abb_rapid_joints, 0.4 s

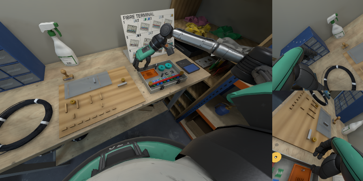R joints 71 59 -70 96 106 -65 -58, 490 -188 991, 10 0 -100, 8 100 1, 22, tips 15 28 125, 24 65 125, 6 65 126, -10 40 66, -22 39 59. L joints 93 86 -41 117 89 -105 37, 361 378 1302, 0 -1 -100, -99 -16 0, 96, tips 15 12 123, 21 -106 124, 4 -106 125, -13 -107 122, -28 -104 102. Torso joints 318. Base. Head -18 52. Camera 95 -23 1363, 54 -19 -82, -30 -95 2
T_ROB_R: MoveAbsJ [70.8,58.9,-70.0,95.9,106.3,-65.1,-58.2], vmax, fine, tool0;
T_ROB_R: g_MoveTo 21.9;
T_ROB_R: Set_thumb [15.1,28.1,124.6];
T_ROB_R: Set_index [23.9,65.0,125.4];
T_ROB_R: Set_middle [6.0,65.1,125.6];
T_ROB_R: Set_ring [-9.5,40.5,65.6];
T_ROB_R: Set_little [-21.6,39.1,59.4];
T_ROB_L: MoveAbsJ [93.5,85.9,-40.6,116.6,88.9,-105.4,36.6], vmax, fine, tool0;
T_ROB_L: g_MoveTo 96.0;
T_ROB_L: Set_thumb [15.1,12.0,123.1];
T_ROB_L: Set_index [21.1,-105.7,124.2];
T_ROB_L: Set_middle [4.0,-106.2,125.3];
T_ROB_L: Set_ring [-12.5,-106.9,121.5];
T_ROB_L: Set_little [-28.1,-104.4,102.2];
Set_torso [318.0];
Set_base [0.0,0.0,0.0];
Set_head [-17.6,51.9];

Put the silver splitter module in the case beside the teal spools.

T_ROB_R: MoveAbsJ [71.2,51.7,-69.0,89.3,110.3,-75.0,-74.2], vmax, fine, tool0;
T_ROB_R: g_MoveTo 21.8;
T_ROB_R: Set_thumb [15.4,28.2,124.4];
T_ROB_R: Set_index [24.1,64.9,125.7];
T_ROB_R: Set_ring [-9.5,40.5,65.7];
T_ROB_R: Set_little [-21.0,39.5,59.2];
Set_base [0.0,-0.1,0.0];
